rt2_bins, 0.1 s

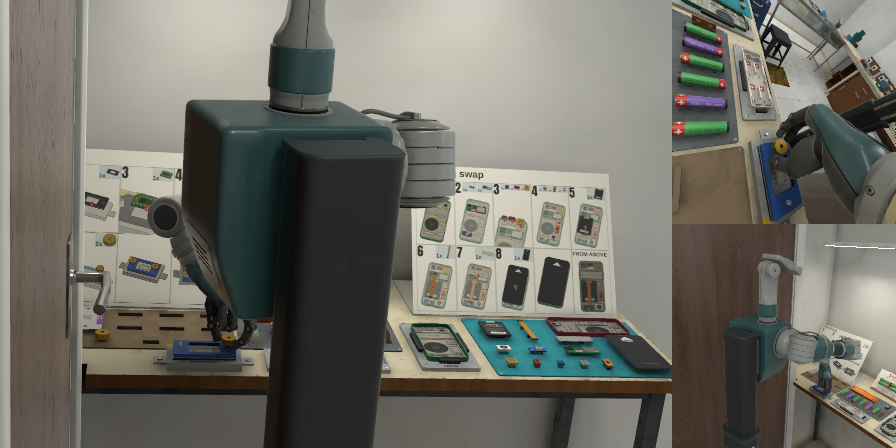R 491 -79 44, -4 -2 -100, -78 -63 4, 28, tips 15 25 124, 24 68 126, 6 69 125, -10 41 66, -21 39 59. Base. Camera -1098 444 768, 88 -39 -29, -38 -92 9

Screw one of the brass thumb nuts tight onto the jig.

0 128 128 128 128 128 128 188 128 130 128 127 126 128 128 126 128 128 128 128 128 128 128 128 128 128
